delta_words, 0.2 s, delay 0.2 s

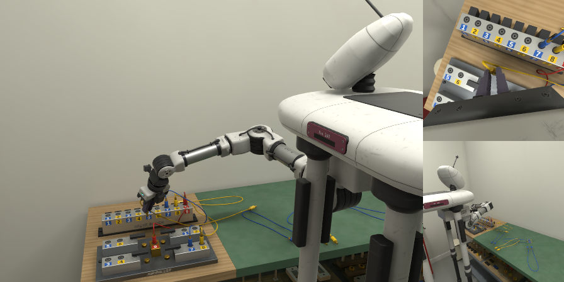R -258 634 1239, -37 87 32, 65 0 76, 13. Base. Camera 774, -1 29 96, 100 2 0

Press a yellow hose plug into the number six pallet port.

R left 71 down 3 near 50 tipaway 7 cw 14 tipleft 6 close 13 B500500500
